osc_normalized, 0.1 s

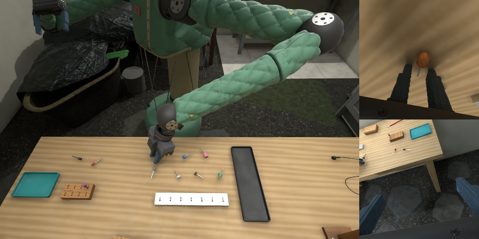R 584 -24 1128, 47 57 -67, 71 -70 -10, 110. L 576 570 821, 37 -9 -92, 22 98 0, 23. Camera 741 901 1473, -43 -47 -77, -72 69 -2

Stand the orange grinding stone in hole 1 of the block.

[0.000, 0.000, 0.000, 0.000, 0.000, 0.000, -1.00, 0.000, 0.000, 0.000, 0.000, 0.000, 0.000, 0.57]
